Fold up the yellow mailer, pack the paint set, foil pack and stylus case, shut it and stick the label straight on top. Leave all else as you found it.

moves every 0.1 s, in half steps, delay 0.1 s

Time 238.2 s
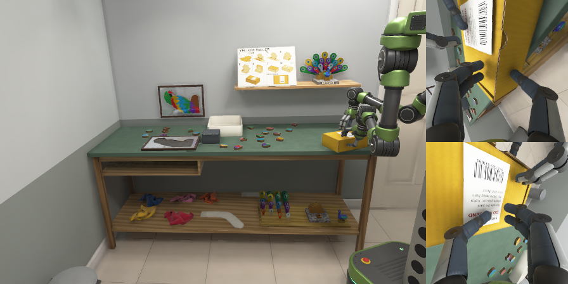C519 R703649709450579465439439449021t500482645i512520647m488520647e767611650 L697657682476564573520577439045t500532646i512469647m488469647e690625570

R504500499t500467503
R504490499t500468503
R504482499
R504478499t500477502
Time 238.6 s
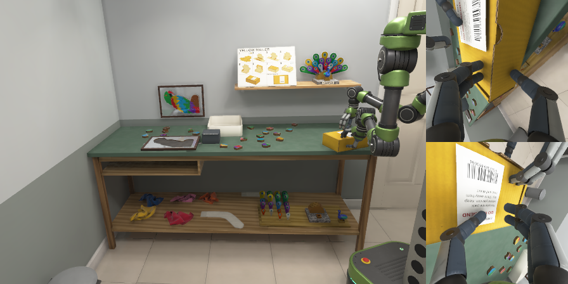C519 R703647710451579465439439449033t500470647i512520647m488520647e767610650 L697659683476564573520577439046t500532646i512469647m488469647e690625570

R504476499t500483501
R503480497t500492500
Rt500501500 Li500501499
Rt500517499 Lm500501500
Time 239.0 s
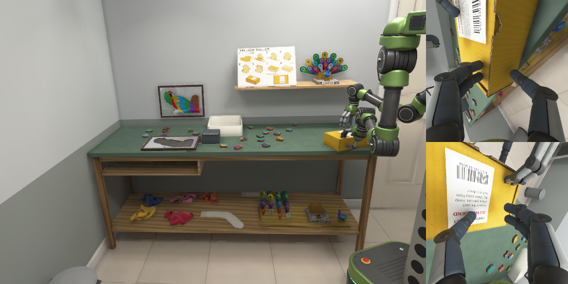C519 R704643710451579465439439449049t500454649i512520647m488520647e767610651 L697659683476564573520577439046t500532646i512469647m488469647e690625570

Rt500522498
Rt500520497
hold
hold
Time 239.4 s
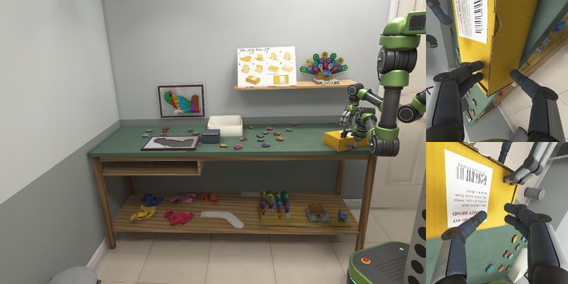C519 R704643709451579465439439449027t500475647i512520647m488520647e767610651 L697659683476564573520577439046t500532646i512469646m488469647e690625570

Li500500501
L502500496
hold
hold
hold
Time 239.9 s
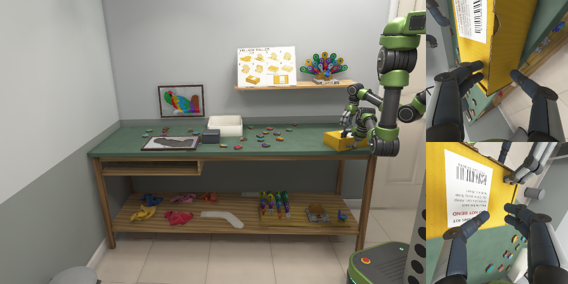C519 R704643709451579465439439449025t500478646i512520647m488520647e767610651 L697659683476564573520577439046t500532646i512468647m488469647e690625569

R518500493500502500500 L502502499
R534504484500504500500 L502504499i500501499
R537516476 L502506499
R528524471500504500500 L500508497
R515530477 L500508497
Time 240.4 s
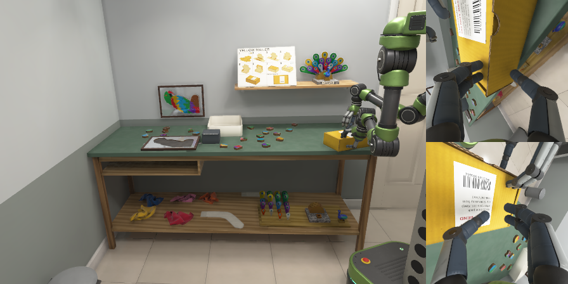C519 R708644708450579465438439450025t500478646i512520647m488520647e770612648 L697659683476564573520577439047t500532646i512468647m488468647e690625569

R505528488
R500526494 Li500503500m500503500
R500524497 Li500504500
R500518497 Li500505500m500504499
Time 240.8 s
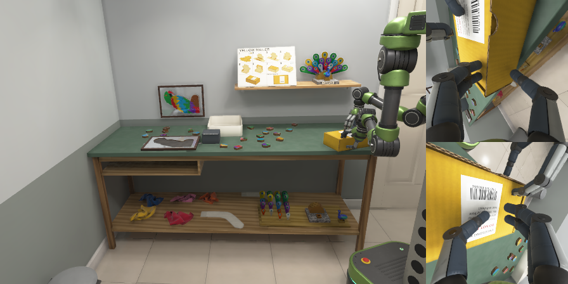C519 R710649705450579466437439451023t500480645i512520647m488520647e772614645 L697660682476564573520577440048t500532646i512467646m488467647e690625569

R500510497 Lm500505499
R496496495t500495502
R494482492t500493502 Li500506500m500506500
R491470492t500493502
